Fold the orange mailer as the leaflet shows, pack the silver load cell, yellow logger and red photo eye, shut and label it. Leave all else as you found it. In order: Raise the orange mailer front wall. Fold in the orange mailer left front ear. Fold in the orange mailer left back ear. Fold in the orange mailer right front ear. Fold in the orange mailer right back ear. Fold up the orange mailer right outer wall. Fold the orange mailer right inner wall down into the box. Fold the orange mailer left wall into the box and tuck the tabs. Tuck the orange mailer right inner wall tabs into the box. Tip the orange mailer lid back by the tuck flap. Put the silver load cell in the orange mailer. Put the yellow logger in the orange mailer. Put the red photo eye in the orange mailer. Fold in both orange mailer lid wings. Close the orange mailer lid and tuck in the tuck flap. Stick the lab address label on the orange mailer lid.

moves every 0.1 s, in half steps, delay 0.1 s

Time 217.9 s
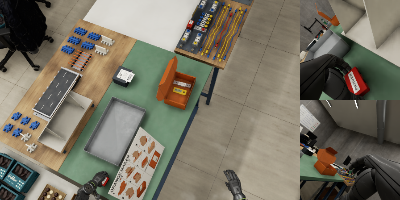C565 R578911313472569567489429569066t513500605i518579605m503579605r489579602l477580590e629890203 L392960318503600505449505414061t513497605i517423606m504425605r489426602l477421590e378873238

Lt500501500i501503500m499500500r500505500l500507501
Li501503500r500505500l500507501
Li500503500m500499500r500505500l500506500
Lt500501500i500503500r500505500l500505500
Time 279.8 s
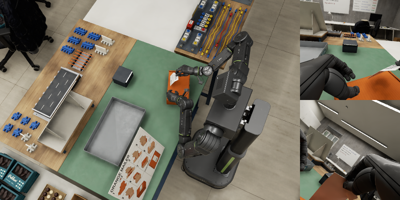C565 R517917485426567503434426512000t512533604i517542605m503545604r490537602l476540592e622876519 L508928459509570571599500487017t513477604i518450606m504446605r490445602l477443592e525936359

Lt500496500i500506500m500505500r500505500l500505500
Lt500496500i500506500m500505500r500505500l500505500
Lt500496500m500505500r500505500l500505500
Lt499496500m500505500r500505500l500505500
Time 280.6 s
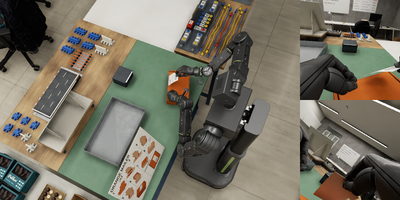C565 R516919485426567503434426512000t513533604i517541605m503544603r490537602l476540592e622877519 L508928461510570571599500487000t512467605i518458606m504457605r490457602l477455592e525936360

R542552494 L509508558t501494498i500504499m500502499
R552554492 L509508558t501490497i499506498m500503499e504490548
R553556490 L509508555t501492497i499505498m500502499e502488547
R543556492 L509510555t501496499i499503499e491484545
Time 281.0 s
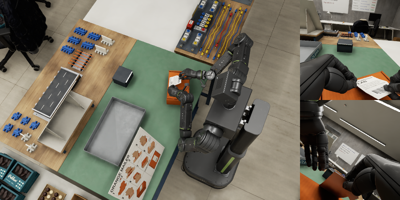C565 R523928484426567504434426515000t513533604i517541605m503544603r490537602l476540592e622879519 L509930471509570571599500487000t512465604i518458605m504459605r490458602l477456592e527935368

R533556493 L508512557t501497499m500501500e482480545
R522550494501498503500 L508512557e473474545
R515542497502500505500 L507516554e470472543
R509528496502500505500 L508524548i500502499m500501499e471474536
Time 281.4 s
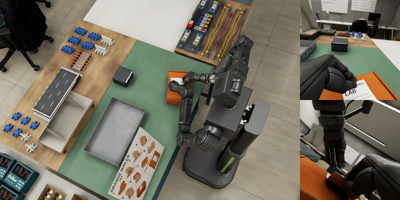C565 R529938483425566504435425514000t513533604i517542605m503544603r489538603l476540592e623882518 L511932482509570571599500487000t512466605i517458605m504459606r490458602l477456592e524932376

Rt501505499r501497498 L507534541e475476529
Rt500506498m500499500r501495497 L505536528t501497498e479482518
L502532513e484488507
Rt500508498i500497499m500501501r501496498 L501522503t501495499e488494500
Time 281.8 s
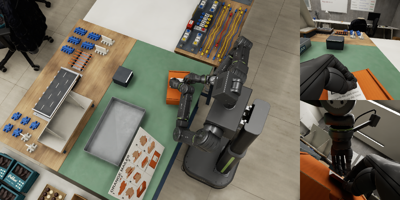C565 R530940483424564504437424514000t513531604i517541605m503542603r489539603l476540592e622885517 L512938489509570571599500487000t512467604i517460605m503459605r490458602l477456592e520927382

L501512498t501495499l499500500
hold
Rr502495497 Lt501495498i501500500
L502508496501500498500
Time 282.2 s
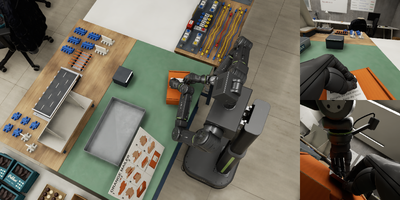C565 R530940483424564505437424514000t513531605i518541605m503543604r489539603l476540592e622885517 L512939489509570571599501487000t512467605i517460605m503459605r490459602l479457591e518926382

hold
Rr501496498
Rt500506498r501497498
R498500499t500503499i500499499r500499499
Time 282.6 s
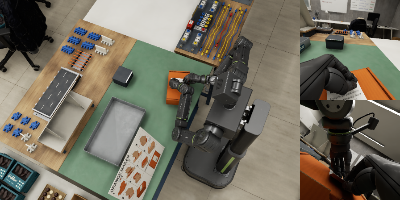C565 R529940483424564505437424514000t513531605i518541605m503543604r490539602l476540592e622885517 L512939489509570571599500487000t512466604i518460605m503459605r490459601l480457591e518926382

Rt500499500i500501500r500501500
R496498500t500499500m500501500l500501500
Rt500499500i500503501m500503500r500502500l500503500
R496496500t500498500i500505501m500503500r500503500l500504500
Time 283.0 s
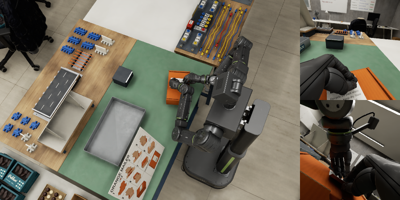C565 R529940483424564505437424514000t513529605i518540605m503544604r490540602l477540592e622885517 L512939489509570571599500487000t512466604i518459605m503459605r490459602l480457591e518926382

Rt500496500i500508501m500505500r500505500l500506500 Lt500496499
R499496497t499491499i500512500m500509501r500514500l500511500
R505496496t499491499i500514500l500511500
R511494497t499492499i500511499l500507500
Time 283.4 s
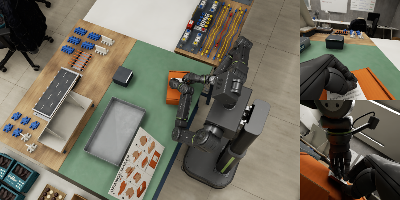C565 R529940483424564505437424514013t513524604i517547606m503552604r490550602l477550592e622885517 L511939489509570571599500487000t512466604i518459605m503459605r490460601l480458591e518926382

R518494496i500506500l500506500 L504506497
R525494496t499496500m500501500
R531494494
R541494493t499499500
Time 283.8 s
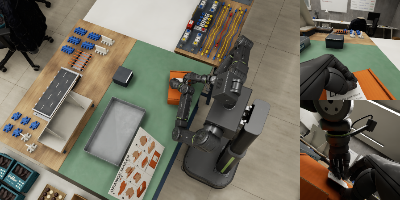C565 R531939483424564505437424514024t513519604i517556606m503555605r490555602l477557592e623884517 L512940489510570571599500487000t512466604i518459605m503459605r490463600l481459590e518927382

R546494491t500502501
R535496494t500505501
R518496496t500505501
Rt500504500
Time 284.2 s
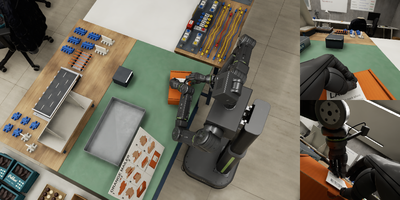C565 R538938482424564505437424514022t512520605i517556606m503555605r490556602l477557592e626880517 L512940489510570571599500487000t512466604i518459605m503459605r490462600l481459591e518926382

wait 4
R499500497
hold
hold
R499500497
hold
Re505504496
Re516508491
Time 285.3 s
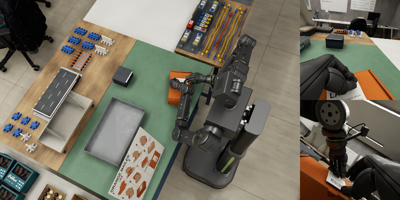C565 R538939482424564505437424514020t513523605i517556606m503555605r490556602l477557592e627880517 L512940489510570571599500487000t512466604i518459605m503459605r490463600l481459590e518926382

Lt501496499
Re520510488
Re518510487
Re522512485
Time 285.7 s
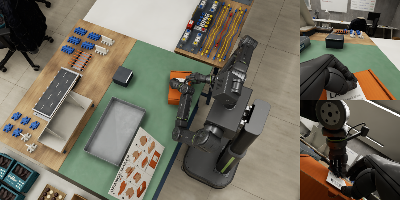C565 R538938482424564504437424514020t513523605i517556606m503555605r490556602l477557592e629881516 L512940489510570571599500487000t512466604i518459605m503459605r490463600l481459590e518927382

Re525512484
Re528514481
Re531518476
Re536520472
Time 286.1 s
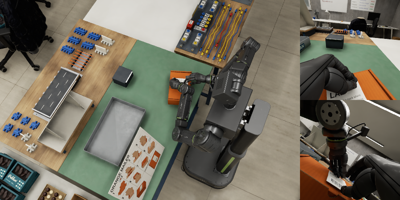C565 R538939482424565504436424514020t513523605i517556606m503555605r490556602l477557592e633883513 L512940489510570571599500487000t512466604i518459605m503459605r490463600l481459590e518926382

Re545526463
Re555534450
Re558540440
Re543532451
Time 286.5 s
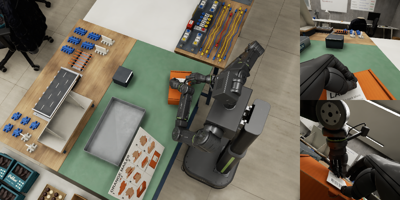C565 R538939482424565504436424514020t513523605i517556606m503555605r490556602l477557592e641887507 L512940489510570571599500487000t512466604i518459605m503459605r490463600l481459590e518926382

hold
hold
R498500499
hold
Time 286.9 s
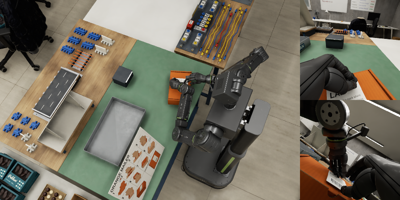C565 R538939482424564504437424514020t513523605i517556606m503555605r490556602l477557592e647891501 L512940489510570571599500487000t512466604i518459605m503459605r490462600l481459591e518926382

hold
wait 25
R502486508t500497500i500503500m500504501r500504500l500504500 L504494497e487492502
R502472522500502500500t500491500i500509500m500509501r500509500l500509500 L513484498e476482507
R501460548500512500500t500486500i500514500m500514500r500514500l501511500 L544482495e472474514
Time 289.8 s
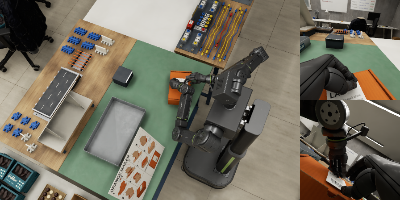C565 R538938482424564504437424514021t513523605i517556606m503556605r490556602l477558592e646891501 L512939489510570571599500487000t512466604i518459605m503459605r490462600l480458591e518926382

R499458572500522500500t500483500i500517500m500517500r500516500l501514499 L574488490500502500500e475472521
R495458588502530501500t500482500i500517500m500518500r500516500l500514498e513478498 L572504489e478474520
R487458593502532501500t500482499i500516500m500518500r500518500l500514496e527516472 L547518494e481478517
R474458593502532501500t500485498i500514498m500515499r500515500l500511495e517534473 L521518495e488486509
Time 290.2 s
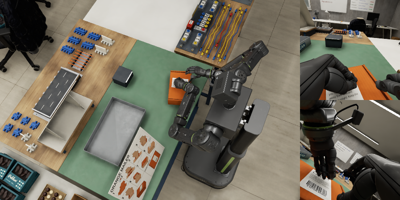C565 R538932494425565512438424520058t512505605i517575606m503575606r490575603l477575591e646882505 L522938488510570571599500486000t512466604i518459605m503459605r490458602l477456592e513922385

R462460591500530500500l499508496e487524502 L508508498e494492506
R452462588500528500500l499505497e459502532 L506494497
R447464587500528500500m500501500e444490547 L514484496e512508502
R447462587502528501500e438484550 L538482493e567546494
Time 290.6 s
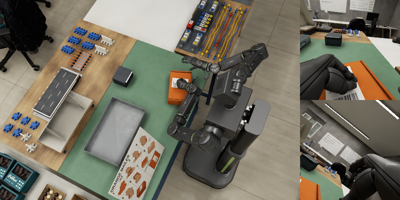C565 R532925511428565525443424531081t512490603i517586605m503590605r489589603l477586587e645886504 L524939488510570571599500486000t512466604i518459605m503459605r490458602l479457592e512920386

R450464582502526501500e440486542 L559490492e609568489
R467472555502518501500 L553508490
R485484528 L536518492
L516518495
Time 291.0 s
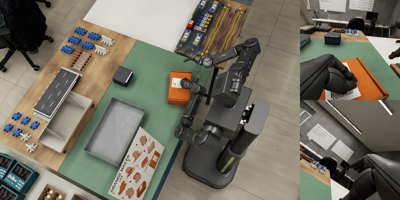C565 R523919525432564535448424539081t512490603i517586605m503590605r489590603l477585587e635883512 L532938487510570571599500486000t512466604i518459605m503459605r490458602l477456592e525928385

hold
hold
hold
hold
